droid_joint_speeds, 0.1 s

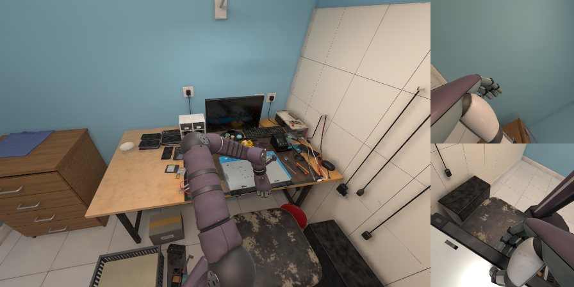R joints 19 55 -74 99 40 49 130, 138 -707 40, 14 -43 -89, -72 58 -39, 33, tips 15 18 139, 21 66 140, 3 66 140, -12 66 136, -27 69 121. L joints -44 50 -59 141 17 -78 112, 579 326 296, 95 -30 4, -30 -95 5, 114, tips 15 24 137, 21 -109 141, 4 -109 140, -13 -110 136, -28 -111 118. Torso joints 498. Camera 22 -72 805, 46 -64 -61, -82 -58 0

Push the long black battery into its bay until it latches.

[0.00, 0.00, 0.00, 0.00, 0.00, 0.00, 0.00, 0.73, 0.000, 0.000, 0.000, 0.000, 0.000, 0.000, 0.000, 0.000, 0.000, 0.000, 0.000, 0.000, 0.000, 0.000, 0.000, 0.00, 0.00, 0.00, 0.00, 0.00, 0.00, 0.00, 0.00, 0.000, 0.000, 0.000, 0.000, 0.000, 0.000, 0.000, 0.000, 0.000, 0.000, 0.000, 0.000, 0.000, 0.000, 0.000, 0.000]
